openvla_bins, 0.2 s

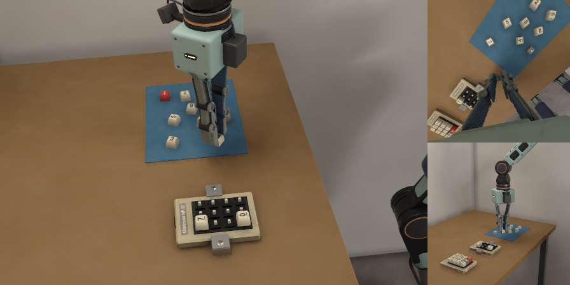R 0 -24 826, 4 76 65, 49 -58 65, 15. Base. Camera 590, -4 -76 -65

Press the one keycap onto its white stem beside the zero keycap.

133 154 90 126 91 97 22 128 128 128
